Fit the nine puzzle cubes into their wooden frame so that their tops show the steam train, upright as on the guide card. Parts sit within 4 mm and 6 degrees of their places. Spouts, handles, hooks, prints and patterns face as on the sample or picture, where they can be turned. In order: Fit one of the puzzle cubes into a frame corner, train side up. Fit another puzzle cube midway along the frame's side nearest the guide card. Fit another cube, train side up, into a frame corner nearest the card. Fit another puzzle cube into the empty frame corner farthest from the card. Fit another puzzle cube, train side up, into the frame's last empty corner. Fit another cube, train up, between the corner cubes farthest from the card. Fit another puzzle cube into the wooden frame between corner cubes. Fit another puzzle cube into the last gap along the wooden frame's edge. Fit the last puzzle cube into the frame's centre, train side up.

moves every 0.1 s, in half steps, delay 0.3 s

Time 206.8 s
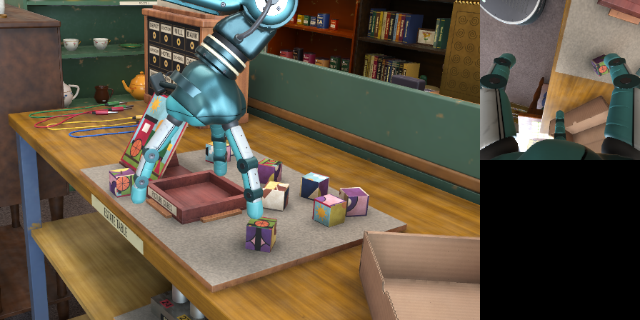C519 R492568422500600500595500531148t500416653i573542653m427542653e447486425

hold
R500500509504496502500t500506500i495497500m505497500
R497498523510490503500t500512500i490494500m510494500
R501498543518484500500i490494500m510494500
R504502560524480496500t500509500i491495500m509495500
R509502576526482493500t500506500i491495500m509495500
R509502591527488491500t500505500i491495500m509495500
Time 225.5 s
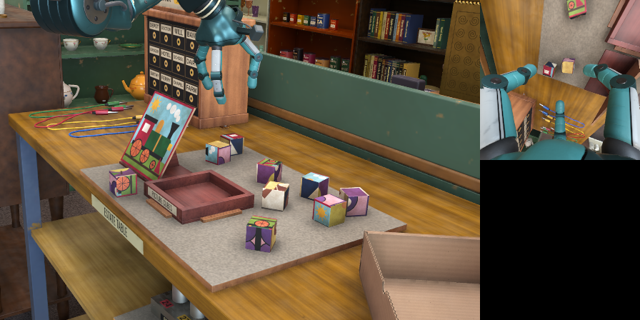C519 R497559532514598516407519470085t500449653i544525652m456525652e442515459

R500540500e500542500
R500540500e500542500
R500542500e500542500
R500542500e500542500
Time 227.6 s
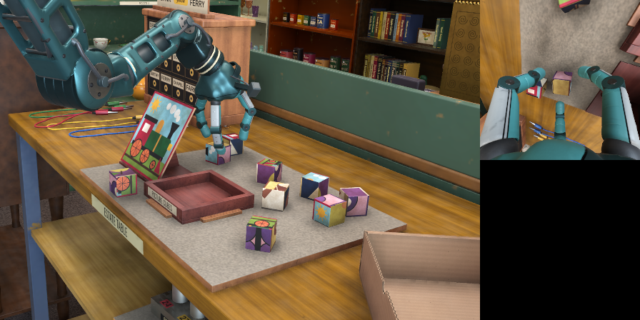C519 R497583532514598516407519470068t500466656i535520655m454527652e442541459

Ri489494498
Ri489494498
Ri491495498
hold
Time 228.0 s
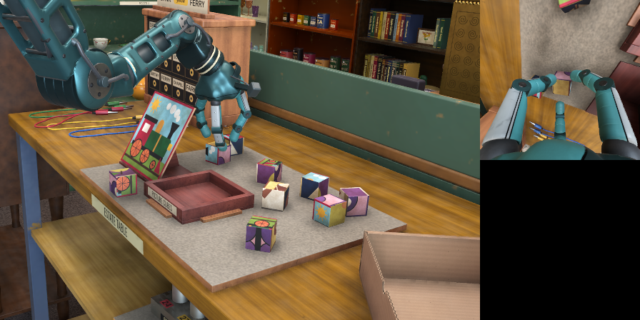C519 R497583532514598516407519470046t500485653i523513655m454527652e442541459

hold
hold
hold
hold
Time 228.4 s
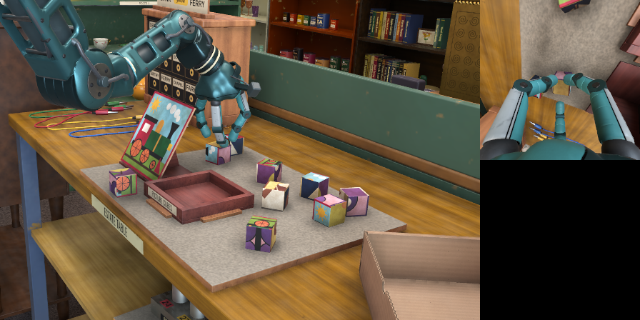C519 R497583532514598516407519470038t500486652i513507653m454527652e442541459

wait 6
R498506499
R497514500499500502500
R499522502
R500524500
R500522500
R500518500
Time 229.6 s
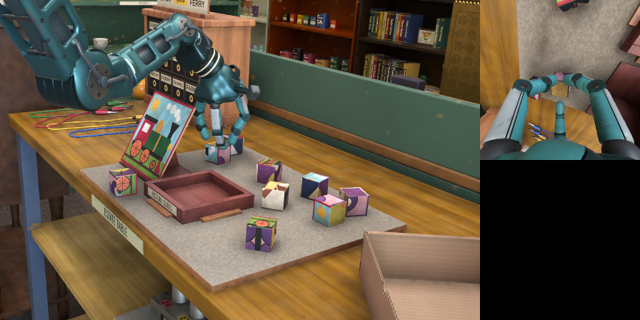C519 R497585532514598515406518470038t500486652i513507652m454527652e442541459

R500510500
hold
hold
Rm507496500
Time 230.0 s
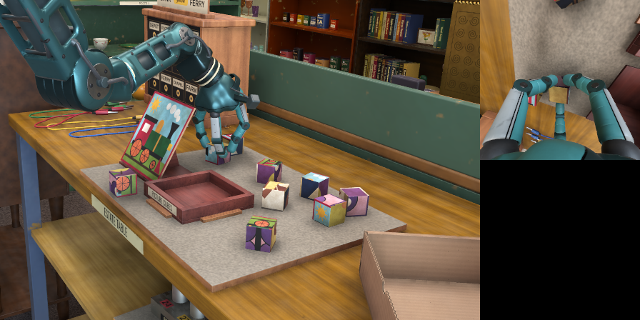C519 R497590532513598515406518470038t500486652i513507652m454527652e442541459

hold
hold
Rm505497500
Rm505497500
Rm505497500
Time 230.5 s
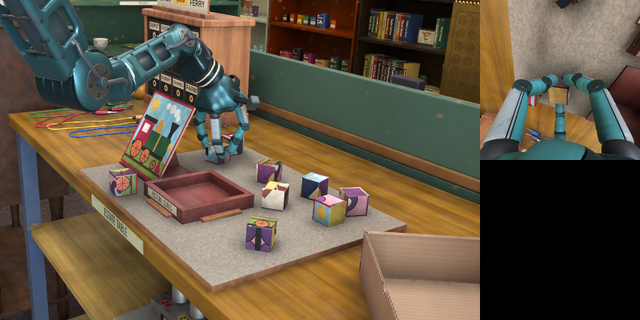C519 R497590532514598515406518470034t500486652i513507652m459524652e442542459

Rt500499500m505497500
Ri499499500
hold
Ri498499500
Rt500501499i498499499
hold
R500498500
R500484500500502500500
R500468497
R499454479500508500500
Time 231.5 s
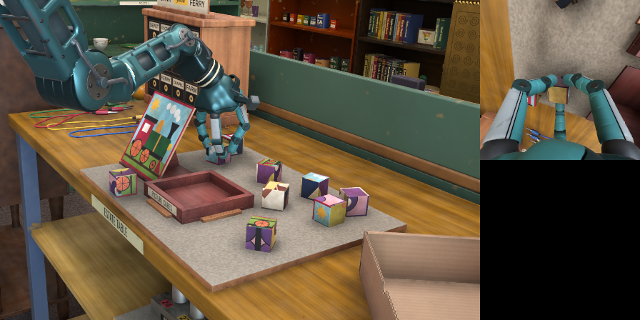C519 R497590532514598515406518470032t500486652i512507653m461522653e442542459

R497452456500518503500
R498462431499528504500
R499476411497534503500
R498490402497538503500
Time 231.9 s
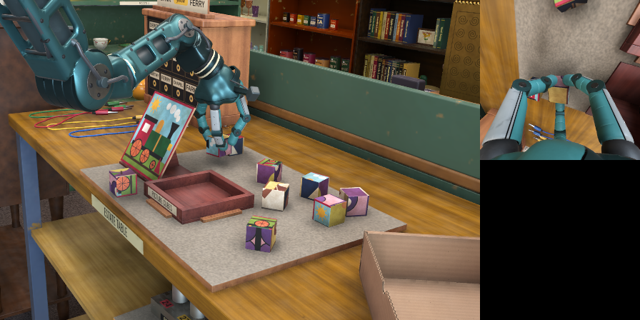C519 R497584530514598515406518472032t500486652i512507653m461522653e442542459

R497496404496540505500
R497498407496542505500
R497498409497544503500
R497500409496544502500
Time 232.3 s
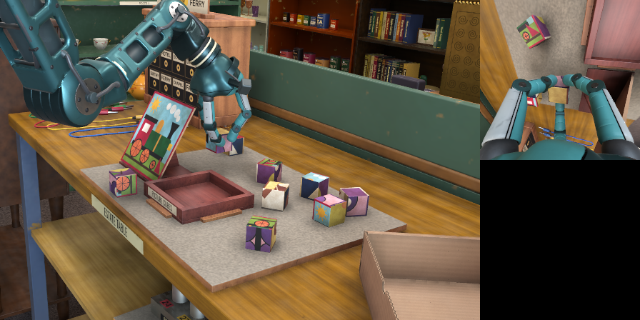C519 R496578513515598512401516494032t500486652i512507653m461522653e440546451

R497500409496546502500
R498500412497546500500
R499502411497546500500
R497502409496544499500
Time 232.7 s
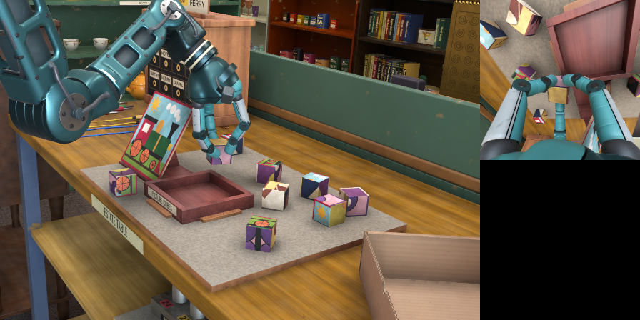C519 R495578494515599505404513525032t500486652i512507653m461522653e437549444

R497502409497542497500
R497504407497542497500
R497508404497540497500
R497516407497536497500
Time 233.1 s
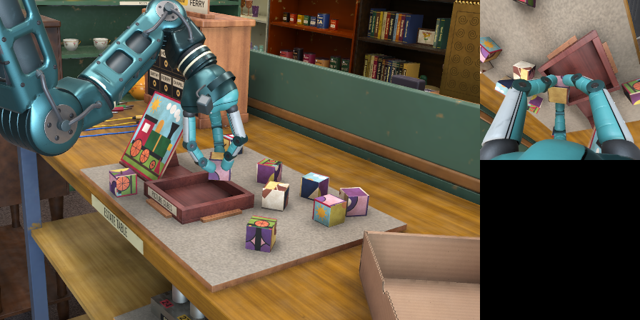C519 R495578475516599499417514554032t500486652i512507653m461522653e435552437

R496526414498530499500
R497536441498522499500
R498544467498514499500
R499540489498508499500
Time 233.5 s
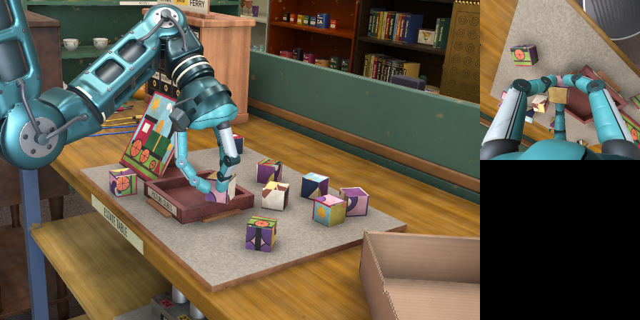C519 R494580455517598493436516576032t500486652i512507653m461522653e431554429

R501530498
R502516501
hold
hold
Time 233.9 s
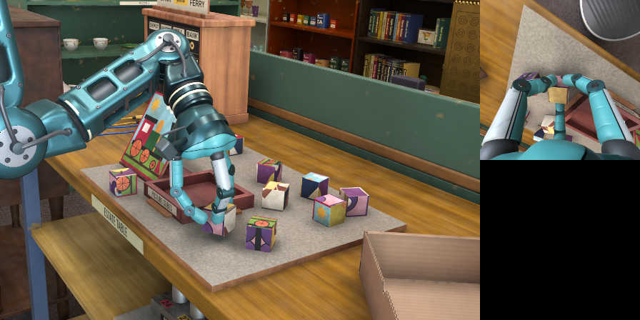C519 R494588446516598491446517583032t500486652i512507653m461522653e428554424

hold
hold
hold
hold
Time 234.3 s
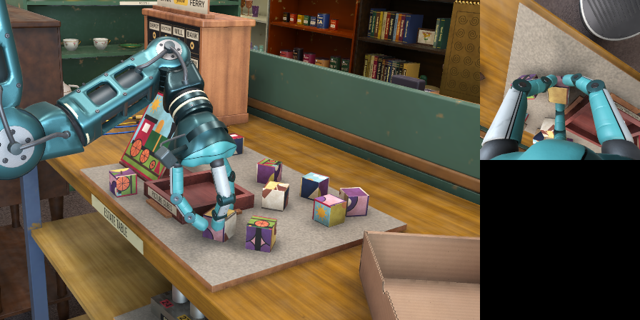C519 R494590446517598491446517583032t500486652i512507653m461522653e427554424

Rt500500501i501500500m493504500
Rt500501501
Rt500503501m493504501
Rt500501500m494503500
Rm498501500
Rt500499499i499500500
Rt500499500
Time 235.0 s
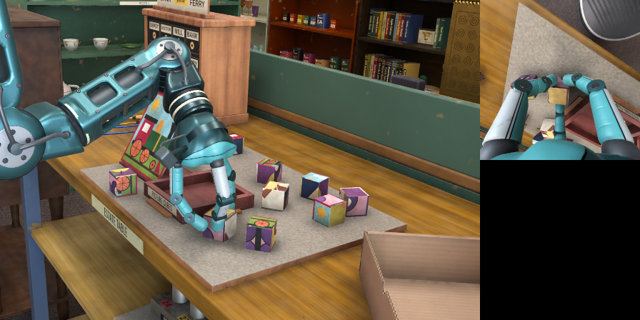C519 R494590446517598491446517583036t500487653i513507653m455526653e427554424

hold
Rm500500499
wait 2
R498484499
R497472497498500496500
R497470500493498484500
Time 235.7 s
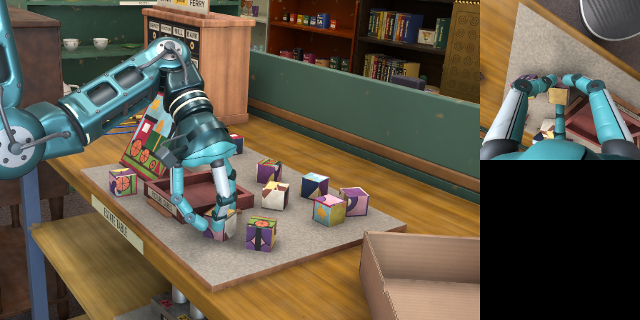C519 R494590446517598490446517583037t500486653i512507653m454527652e427554424

R496476502484498469500
R493480502477500452500
R492484504474498444500
R492486506475498448500
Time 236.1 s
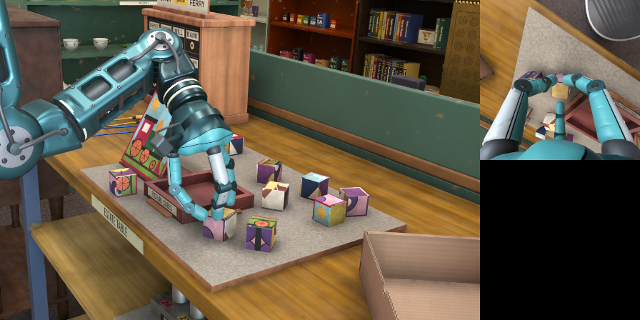C519 R494585446524596487447524582038t500486653i512507653m453527652e427555424

R495488506481498458500
R497500503488498474500
R499510502495500488500
R500508500
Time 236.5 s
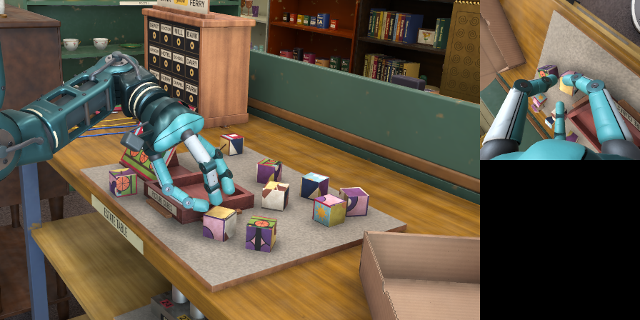C519 R493581446557577472462555574038t500486653i512507653m453527652e421555419

R500504500
R500502500500500500500
R500500500
hold
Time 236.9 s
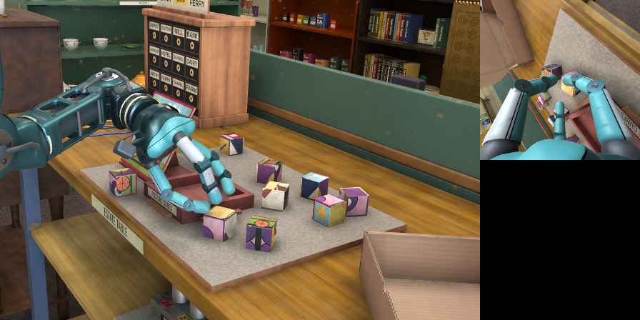C519 R493581446564570469467561572038t500486653i512507653m453527652e421555418

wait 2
R500508500
R500514500502502501500
R500522500
R500528500
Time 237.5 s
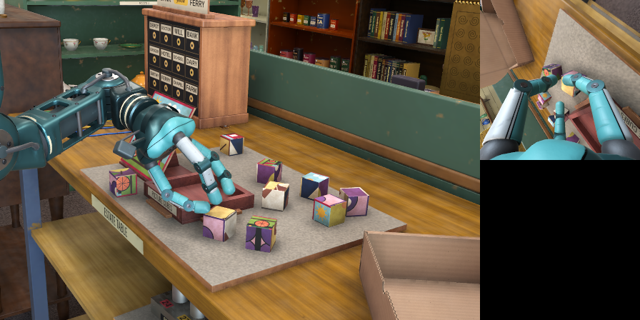C519 R493582446564570469467562572038t500486653i512507653m453527652e421555418

R500530500
R500528500
R500524500
R500518500
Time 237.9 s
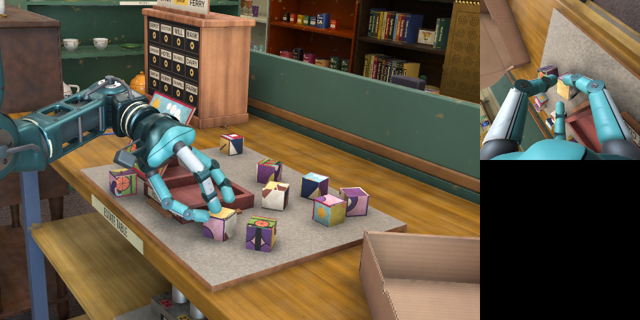C519 R493586446563571469467561572038t500486653i512507653m453527652e421555418

R500510500
hold
hold
R500500500
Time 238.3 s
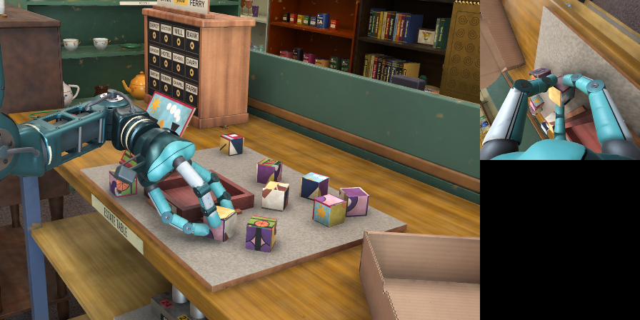C519 R493591446563571469467561572038t500486653i512507653m453527652e421555418

Rm506496500
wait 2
Rm505497500
Rm505497500
Rm505497500
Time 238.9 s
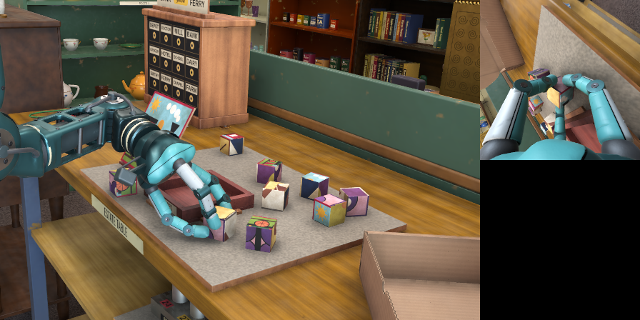C519 R493592446563571469467561572035t500486653i512507653m457525652e421555418

Rm505497500
Rt500500499
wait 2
Ri500500499
Rt500501500
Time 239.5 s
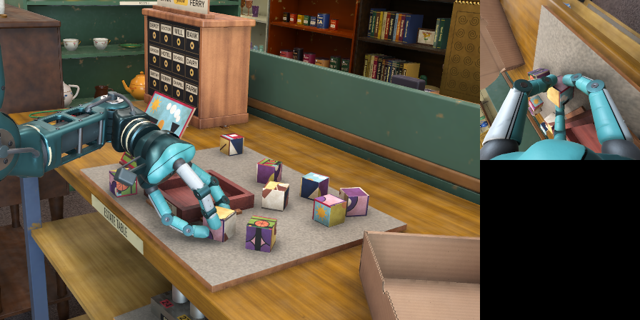C519 R493592446563571469467561572032t500486653i512507653m461522653e421555418

hold
R500498500
R500488500500502500500
R500476500503504500500
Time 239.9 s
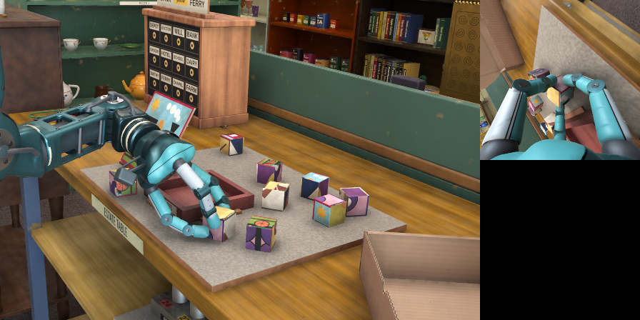C519 R493592446563571469467561572032t500486652i512507652m461522653e421555418

R501472498518510494500
R503474497533518488500
R507480498545522483500
R508484499552522478500
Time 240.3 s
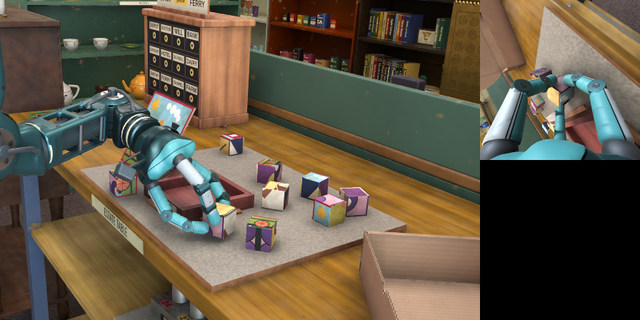C519 R493589446563571469468560573032t500486652i512507652m461522653e421555418

R510488501555522478500
R510492501555524478500
R509492502553526477500
R509492502553528477500
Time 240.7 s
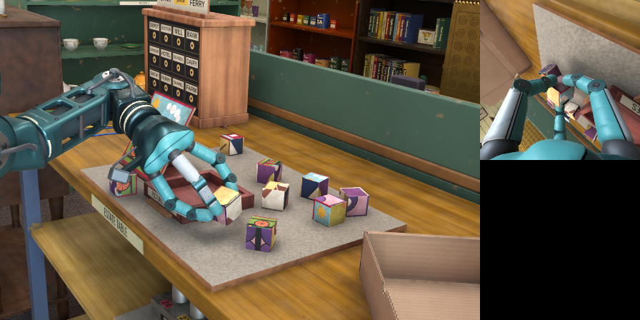C519 R494585447568571482485538592032t500486652i512507652m461522653e420555416

R507492504553530477500
R507492504554532479500
R509492502552534481500
R509490502549536481500
